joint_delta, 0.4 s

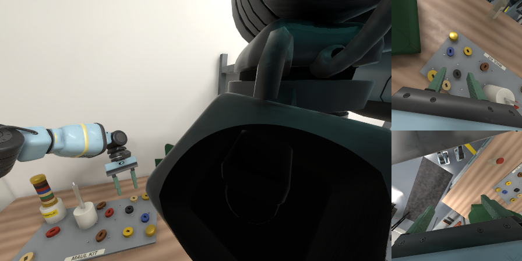R joints 144 9 -68 102 -55 107 -75, 299 13 373, 0 0 -100, 0 100 0, 110. L joints -33 126 31 70 146 -86 53, 489 445 116, -27 -43 -86, -85 52 0, 49. Torso joints 415. Base. Camera 196 34 523, 88 34 -34, 36 -93 0

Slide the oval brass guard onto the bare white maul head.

L486461528526503588654500 B500500500
